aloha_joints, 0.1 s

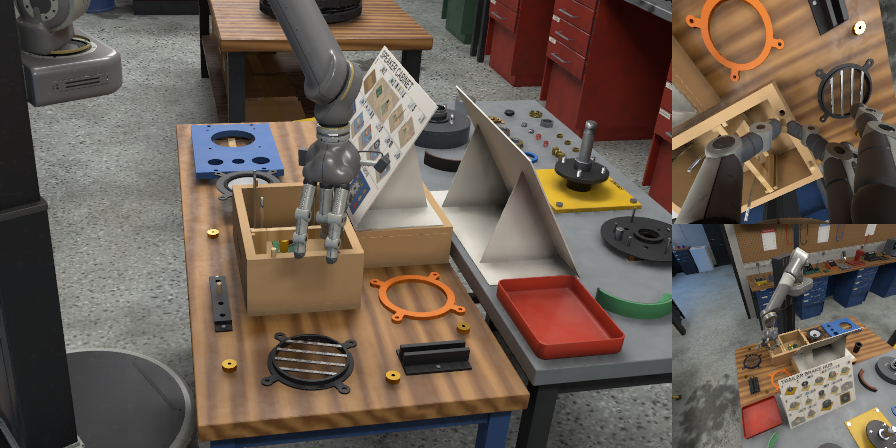R joints 43 58 -34 85 24 51 45, 322 -593 971, -1 -10 -100, -84 -54 6, 4, tips 0 -15 175, 30 95 176, 0 12 178, -30 94 176. Torso joints 918. Base. Camera -520 -1633 1694, 56 68 -47, 79 -61 5
[0.742, 1.010, -0.588, 1.486, 0.420, 0.882, 0.787, 0.03, 0.000, -0.015, 0.175, 0.030, 0.095, 0.176, 0.000, 0.012, 0.178, -0.030, 0.094, 0.176, 0.918, 0.000, 0.000, 0.000]

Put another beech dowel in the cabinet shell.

[0.748, 1.018, -0.584, 1.469, 0.424, 0.881, 0.788, 0.00, 0.000, -0.005, 0.171, 0.030, 0.095, 0.177, 0.000, -0.004, 0.171, -0.030, 0.094, 0.176, 0.918, 0.000, 0.000, 0.000]
